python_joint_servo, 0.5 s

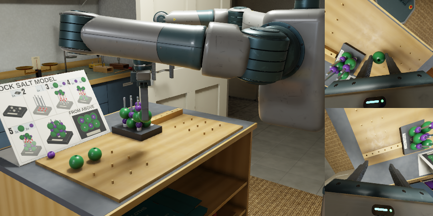R joints 100 30 -98 67 -81 90 -119, 750 -259 215, 0 0 -100, 42 91 0, 80. L joints 98 28 -101 109 -85 81 -58, 556 86 149, -1 0 -100, -67 74 0, 46. Torso joints 753. Base. Camera -219 942 502, 61 -75 -27, -78 -63 -2
right.servo_j([1.741, 0.531, -1.713, 1.162, -1.418, 1.574, -2.083])
right.gripper.move(0.080)
left.servo_j([1.717, 0.481, -1.760, 1.895, -1.482, 1.413, -1.013])
left.gripper.move(0.046)
torso.move(0.753)
base.move(0.000, 0.000, 0.000)

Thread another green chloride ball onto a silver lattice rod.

right.servo_j([1.746, 0.532, -1.711, 1.161, -1.415, 1.579, -2.083])
left.servo_j([1.756, 0.198, -1.712, 1.430, -1.382, 1.493, -1.160])
left.gripper.move(0.043)
torso.move(0.750)
